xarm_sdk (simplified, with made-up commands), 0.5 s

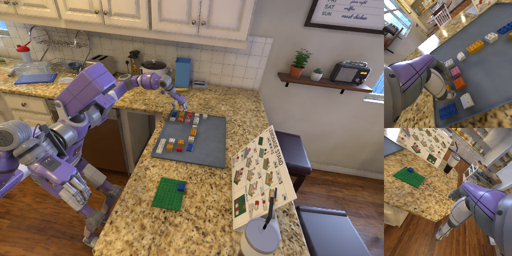R 382 -335 245, 0 0 -100, 100 0 0, 96, tips 15 -12 123, 21 106 124, 4 106 125, -13 107 122. L 452 509 80, -2 0 -100, -99 -17 1, 41, tips 15 -19 124, 23 -74 125, 6 -74 125, -10 -40 66. Base. Camera 811 -610 782, -18 79 -58, 96 27 8
right.set_servo_cartesian([382.1, -334.7, 245.2, 179.9, 0.0, 90.0])
right.set_gripper_position(850)
right.move_thumb(14.9, -12.1, 123.1)
right.move_index(21.1, 105.7, 124.2)
right.move_middle(4.0, 106.3, 125.3)
right.move_ring(-12.5, 106.7, 121.6)
left.set_servo_cartesian([451.7, 509.3, 79.8, 179.2, 0.2, -80.2])
left.set_gripper_position(359)
left.move_thumb(15.3, -18.7, 124.2)
left.move_index(23.2, -74.0, 125.3)
left.move_middle(6.3, -74.4, 125.1)
left.move_ring(-9.7, -40.5, 65.9)
base.move(0.0, 0.0, 0.0)

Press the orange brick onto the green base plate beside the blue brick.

right.set_servo_cartesian([382.0, -334.6, 245.3, 180.0, 0.0, 90.0])
left.set_servo_cartesian([465.7, 500.5, 52.1, 179.6, -0.1, -80.2])
left.set_gripper_position(275)
left.move_thumb(15.4, -27.6, 123.2)
left.move_index(23.7, -69.9, 124.3)
left.move_middle(6.3, -70.0, 124.0)
left.move_ring(-9.7, -40.5, 65.8)
base.move(0.1, -0.1, 0.0)
